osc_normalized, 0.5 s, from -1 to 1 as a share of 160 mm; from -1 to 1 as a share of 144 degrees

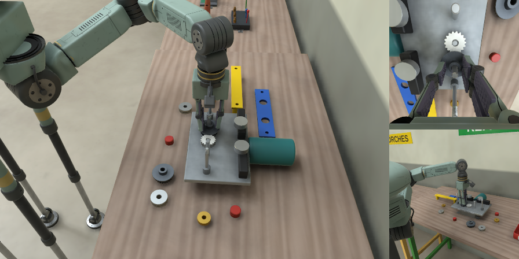R 697 -43 97, 0 0 -100, -100 0 0, 31. Base. Camera 708 -645 670, -6 70 -71, 100 7 -1

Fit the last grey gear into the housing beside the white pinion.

[-0.072, -0.069, 0.278, 0.000, 0.000, 0.000, 0.41, 0.000, 0.000, 0.000]
